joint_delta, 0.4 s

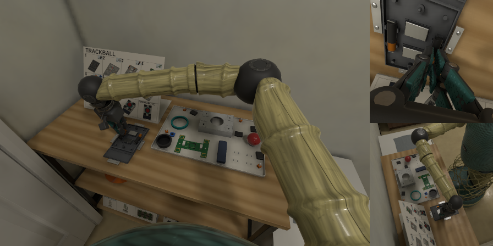R joints 99 -16 83 88 86 85 -75, 534 428 849, 22 -1 -98, 0 100 -1, 6. Torso joints 524. Base. Camera 128 24 1376, 68 20 -70, 29 -96 0

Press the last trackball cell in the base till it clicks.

R461509529460577511445502 B500500500
